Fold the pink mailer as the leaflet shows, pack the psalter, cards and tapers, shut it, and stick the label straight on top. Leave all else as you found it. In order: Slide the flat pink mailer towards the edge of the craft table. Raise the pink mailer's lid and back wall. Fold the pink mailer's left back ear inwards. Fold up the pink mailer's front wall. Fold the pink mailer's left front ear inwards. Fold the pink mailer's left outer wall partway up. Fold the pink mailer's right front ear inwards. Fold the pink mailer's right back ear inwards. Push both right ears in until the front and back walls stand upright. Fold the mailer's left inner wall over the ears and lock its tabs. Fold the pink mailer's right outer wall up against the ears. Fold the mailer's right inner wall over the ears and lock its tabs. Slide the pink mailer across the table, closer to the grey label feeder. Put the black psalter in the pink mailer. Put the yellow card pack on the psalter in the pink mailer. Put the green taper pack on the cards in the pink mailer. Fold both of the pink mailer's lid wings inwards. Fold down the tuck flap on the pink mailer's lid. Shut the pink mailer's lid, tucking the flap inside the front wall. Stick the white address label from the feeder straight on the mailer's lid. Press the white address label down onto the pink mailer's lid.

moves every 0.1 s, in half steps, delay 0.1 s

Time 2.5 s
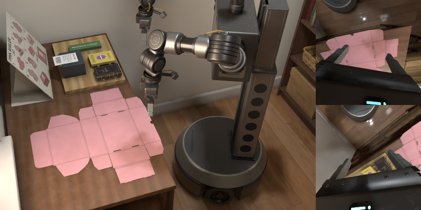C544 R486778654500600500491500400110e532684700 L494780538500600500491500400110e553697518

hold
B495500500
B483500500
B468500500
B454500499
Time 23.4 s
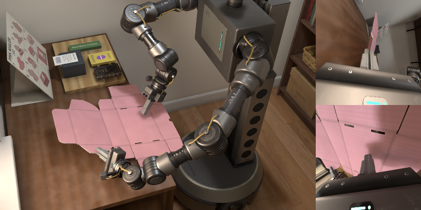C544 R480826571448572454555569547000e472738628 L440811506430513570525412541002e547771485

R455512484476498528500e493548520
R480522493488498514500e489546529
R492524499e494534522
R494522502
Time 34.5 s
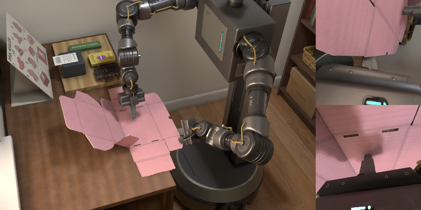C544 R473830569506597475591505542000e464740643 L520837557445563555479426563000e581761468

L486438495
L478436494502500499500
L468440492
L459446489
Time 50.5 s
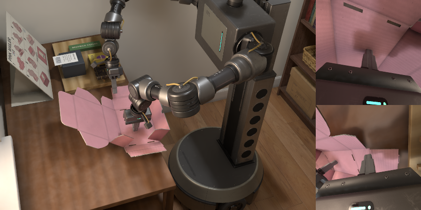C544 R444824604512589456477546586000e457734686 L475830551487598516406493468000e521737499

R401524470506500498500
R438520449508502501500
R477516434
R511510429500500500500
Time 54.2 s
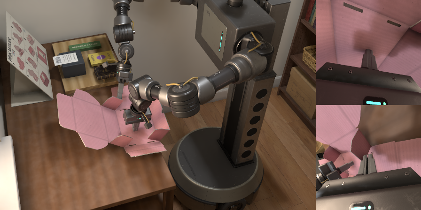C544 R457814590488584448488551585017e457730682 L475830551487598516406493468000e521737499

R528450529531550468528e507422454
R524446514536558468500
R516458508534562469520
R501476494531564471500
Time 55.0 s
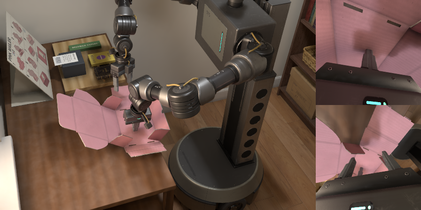C544 R460803591499599489570508570091e461716657 L475830551487598516406493468000e521737499

R484500472524568476519e530492414
R481500472524568479500e537488411
R482500473523564480500e538498415
R485500481515542486500e526504445
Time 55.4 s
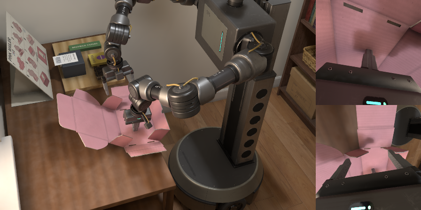C544 R457803586513599502594487532110e468715640 L475830551487598516406493468000e521737499

Re512502476
R496504498
hold
hold
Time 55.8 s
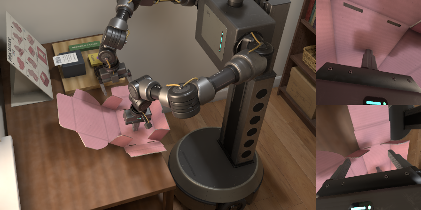C544 R457802585516599504596484524110e469715637 L475830551487598516406493468000e521737499

R497518500
R497532500
R498536501
R500526500
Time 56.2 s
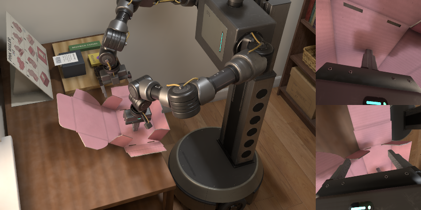C544 R457807585516599504596484524110e469718637 L475830551487598516406493468000e521737499

R512510503
R530500507
R541498511
R544502511
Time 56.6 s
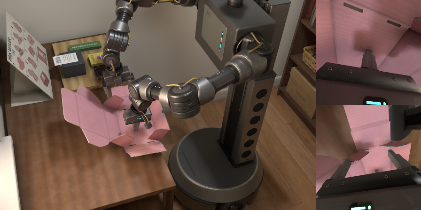C544 R462807586515599503596485524110e467718640 L475830551487598516406493468000e521737499

R544508511
R543514510
R543518510
R540524509
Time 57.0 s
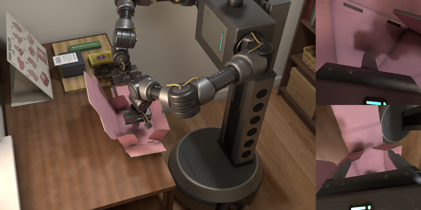C544 R471808588514599503596485524109e465719644 L475830551487598516406492468000e521737499

R526524508501500504500
R510522503499500511487
R492518496
R483514491500500503474
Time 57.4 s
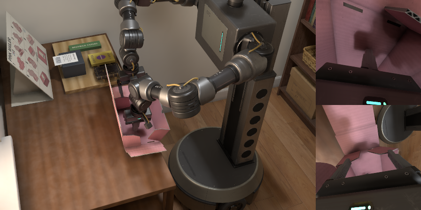C544 R474810589509600502597491524102e465720644 L475830551487598516406492468000e521737499

R479516489500500503500
R479516489498500507483
R477516487497500512500
R479516486495500514500e504496492
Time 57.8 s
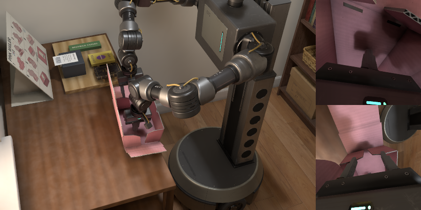C544 R471811587504600501597495524070e465720643 L475830551487598516406492468000e521737499

R483516491497500510500
hold
R492516499
hold
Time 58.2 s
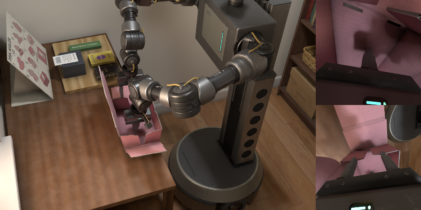C544 R470811586499600499597501524070e466718642 L475830551486598516406492468000e521737499

hold
L494502499500506497500
L490480497502512499500
L497446490501518502500
L510418477502520506500
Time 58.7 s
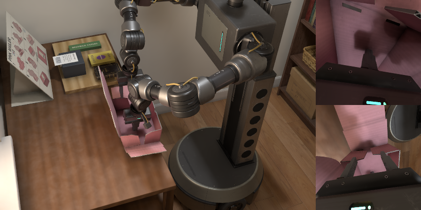C544 R469811586499600499597501524069e466718642 L474827551488598517404493473000e522734498

L523404467503522508500e548428451
L528404458503524510500
L530420441503530518500
L530444424504538525500
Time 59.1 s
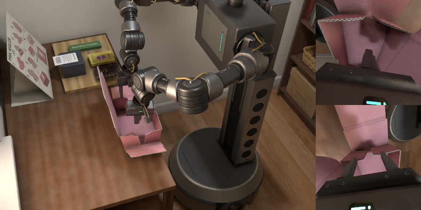C544 R469811586499600499597501524069e466718642 L479809545484597520402486488000e533722487

L531470403506544531500
L529484394507548538500
L529494390508550540500
L527494388506552541500e640526443
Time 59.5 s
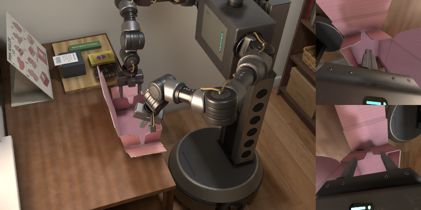C544 R469811586499600499597501524069e466718643 L486802526470590531408464516000e559725470

L527492388506552541500
L529494390505550542500
L528502395505550542500
L526512406504548545500
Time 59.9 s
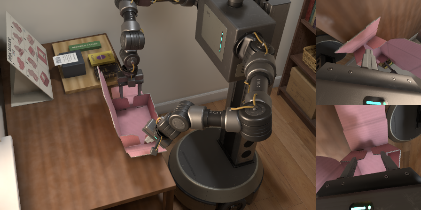C544 R469811586499600499597501524070e466718643 L492801504460579546432440542000e581729464

L525530425503544550500
L526546445502538554500
L522560473502532549500
L512562496502526539500
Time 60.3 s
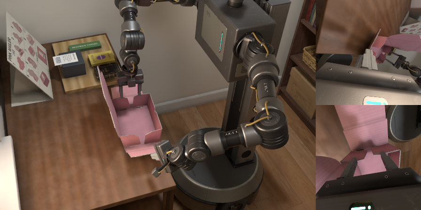C544 R469811586499600499597501524070e466718643 L497807491451563561470423555000e590737463

L503542508500514523500
L499520506
hold
hold
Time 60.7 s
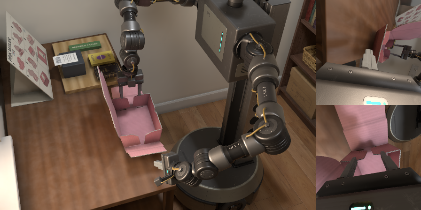C544 R469811586499600499597501524070e466718642 L499813491449555565486419557000e590741463

hold
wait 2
L494502499
hold
hold
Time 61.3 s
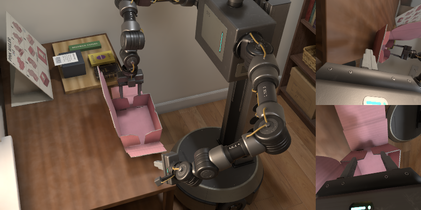C544 R469811586499600499597501524069e466718642 L499813491448556565485419557000e590741463

hold
L483514518
L472524532e468508502
L467524543499500498500
L471510538493500498500
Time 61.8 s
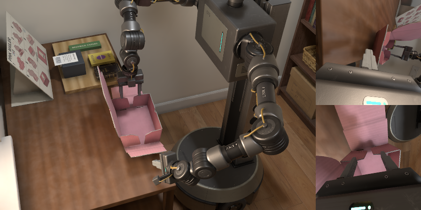C544 R469811586499600499597501524069e466718642 L495816495449556565485419557000e586742464

L480490536488500497500
R496516501502500499497 L485470529481500495500
R496518498 L490458526478500494500
R498522497500500500492 L491456525478500494500
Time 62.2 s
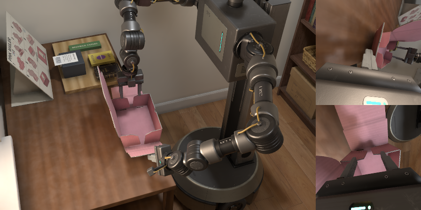C544 R469811586498600499597502524068e466718642 L492813502450563560484425565000e584738464

R498522494 L491466522481500495500
R500524493502500499497 L493478518484500495500
R502528493502500496500 L494486515488500494500
R502528493504500495500 L492488516488500494500
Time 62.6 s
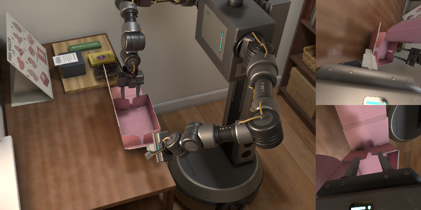C544 R470812584497600499597503524055e466719641 L491807506452571551481435574000e583733464

L490482523484500495500
L487476533478502494500
R497526502500500497500 L485472542477500493500
L484474548478500494500e450458513
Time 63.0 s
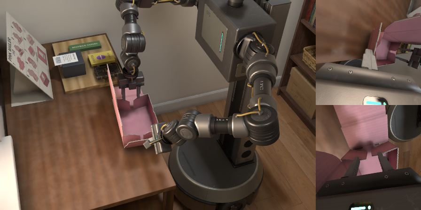C544 R470812583499600499597501524054e467720640 L490802511455579542479445581000e577728465

R496526505 L482478552481500495500e444462516
L483486553482500496500e437470520
L481492557484500495500e431474523
L483498553484500495500e432472527
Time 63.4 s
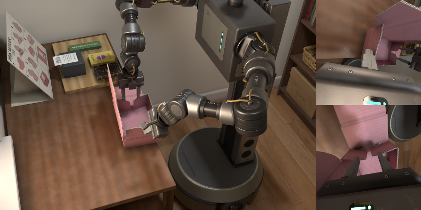C544 R470812583499600499597501524054e466719640 L488798521457585531478457587000e566722468

L485498537
hold
hold
hold
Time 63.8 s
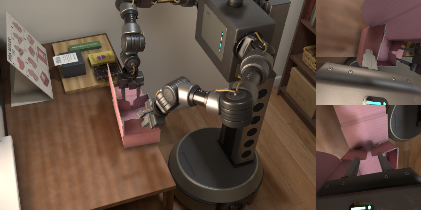C544 R470812583499600498597501524054e466720640 L486798527458587526477462590000e560719471

hold
hold
L492518503499500498540
L488534507500500500540
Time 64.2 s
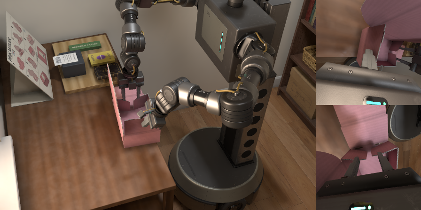C544 R470812583499600498597501524054e466720640 L486798527458587526477462590000e559720471

L483544511504500499540
L480544513508500501540
L478544517508500501540
L475544517506500501528
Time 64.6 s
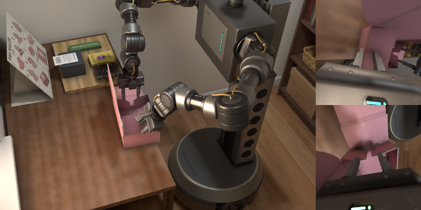C544 R470812583499600498597501524054e466720640 L484805529458586529477459589041e556726472

L477538523
L481536525497500500490
L487538520488500497500
L492544509475500494478
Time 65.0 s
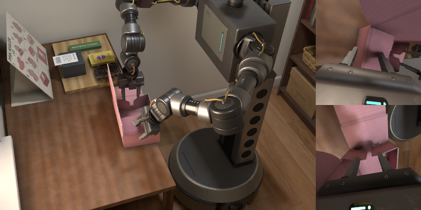C544 R470812583499600498597501524054e466720640 L481812534458586529478459588053e550730474

L493548498459500489500e413484554
L493552498452500487500e391476579
L491554495452500487500e395488583
L492552493461500489500e416502575
